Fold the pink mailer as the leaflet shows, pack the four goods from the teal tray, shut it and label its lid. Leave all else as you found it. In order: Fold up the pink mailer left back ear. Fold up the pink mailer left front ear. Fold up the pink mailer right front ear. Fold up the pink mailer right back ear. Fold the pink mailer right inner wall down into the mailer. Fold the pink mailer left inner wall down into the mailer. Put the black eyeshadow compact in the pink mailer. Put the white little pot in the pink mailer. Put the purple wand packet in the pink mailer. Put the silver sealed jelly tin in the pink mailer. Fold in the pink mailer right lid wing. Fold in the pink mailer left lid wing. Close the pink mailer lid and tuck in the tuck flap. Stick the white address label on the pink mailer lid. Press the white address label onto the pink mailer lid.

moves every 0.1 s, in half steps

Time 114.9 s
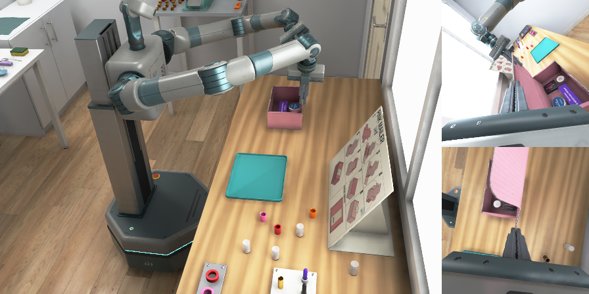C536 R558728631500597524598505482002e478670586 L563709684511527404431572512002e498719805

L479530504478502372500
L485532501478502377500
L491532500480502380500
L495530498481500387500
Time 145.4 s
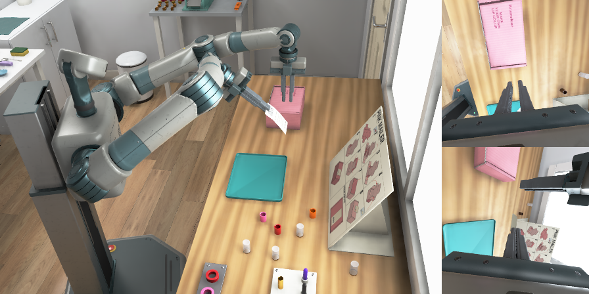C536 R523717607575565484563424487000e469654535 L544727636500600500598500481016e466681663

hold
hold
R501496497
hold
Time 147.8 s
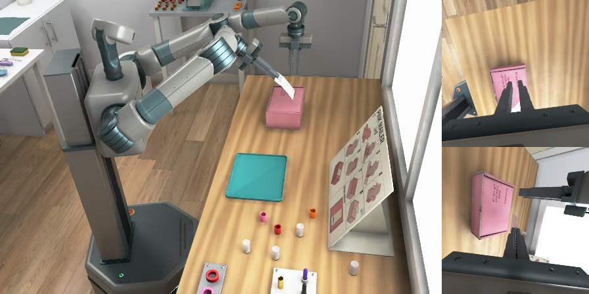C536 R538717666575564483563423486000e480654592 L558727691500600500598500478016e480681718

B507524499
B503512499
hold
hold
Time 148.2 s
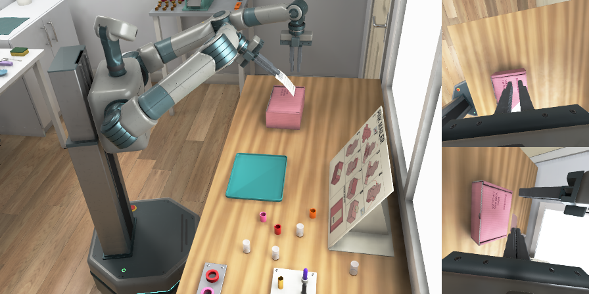C536 R538717670575564483563423486000e481654599 L559727694500600500597500478016e482681725

hold
hold
hold
hold
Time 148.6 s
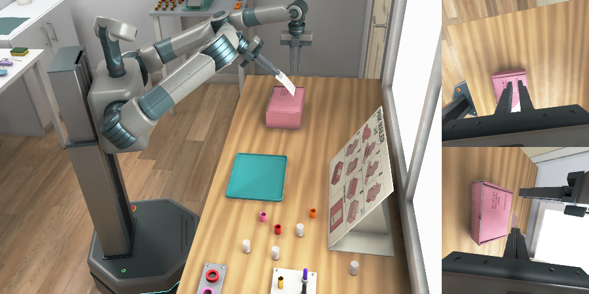C536 R538717670575564483563423486000e481654599 L559727695500600500597500478016e482681725

hold
hold
hold
hold
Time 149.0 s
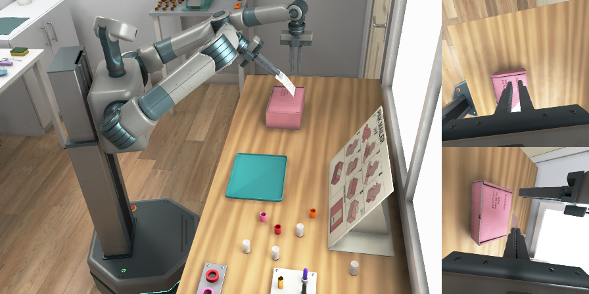C536 R538717670575564483563423486000e481654599 L559727694500600500597500478016e482681725

R515520495 L496500484
R533542490 L495502469
R549562486 L495504455
R549568486 L494506449
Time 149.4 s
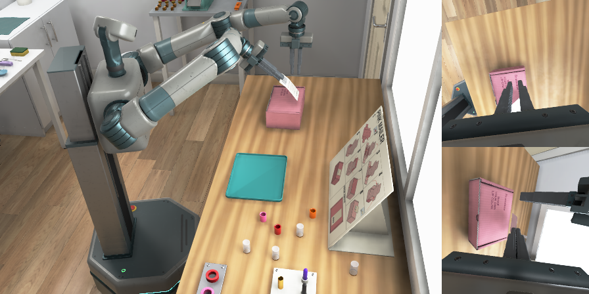C536 R544724669575564483563424486000e483658599 L559728690500600500597500478016e483681723

R525562492 L490508445
R493552499 L484508441
R469546505 L476510436
R458546506 L473514433
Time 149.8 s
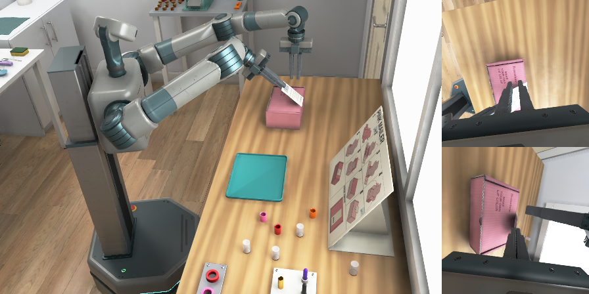C536 R544732669575564483563423486000e485663599 L557730681500600500597500478016e484682721

R459550507 L471524434
R465552506 L471536434e509516487
R473550505 L473550438
R479546502 L473558442
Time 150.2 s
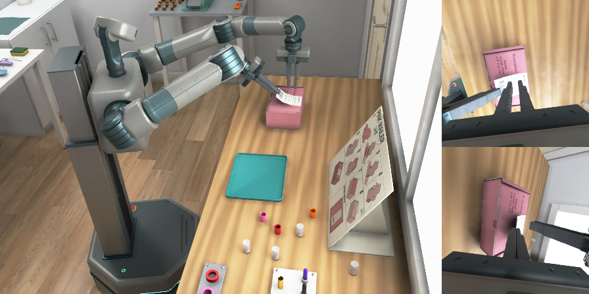C536 R538741670575564483563423486000e486666602 L553736671500600500597500478016e484684720

R487532500 L479546459
L487526475
hold
hold
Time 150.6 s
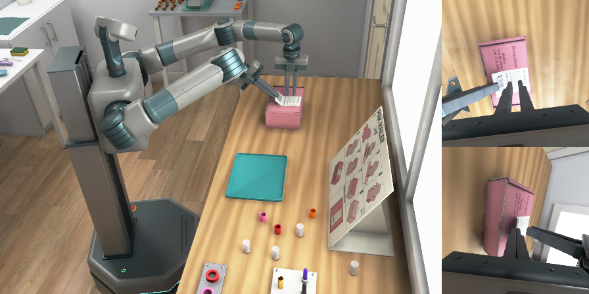C536 R538744670575564483563423486000e487668603 L551740667500600500597500478016e485687720

hold
hold
hold
hold
R497498495
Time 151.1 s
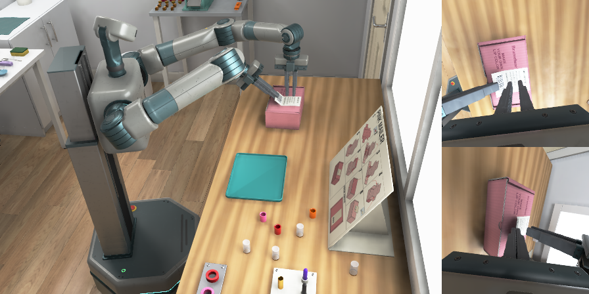C536 R537744670575564483563423486000e487668603 L551741667500600500597500478016e485688720

R496500493
hold
hold
hold
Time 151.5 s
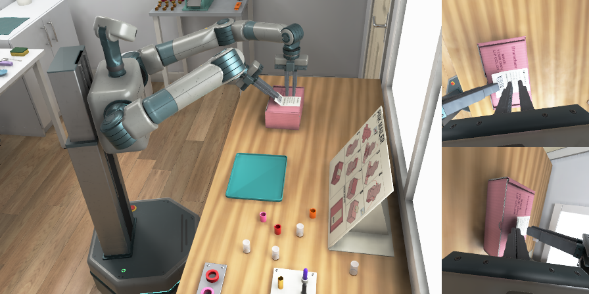C536 R537744670575564483563423486000e487668603 L551741667500600500597500478016e485688720

hold
R498498496500502500513 L497522499502500499512
R498496496 L496542497
R499496498 L497554499
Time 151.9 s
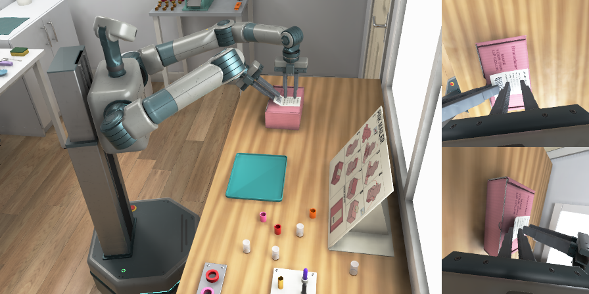C536 R537744670575564483563423486013e487668603 L551744667500600500597500478028e485689720

R497492499 L499548498
R483484502 L499530498
R462474506 L496514497
R433450505501498502500 L496492497
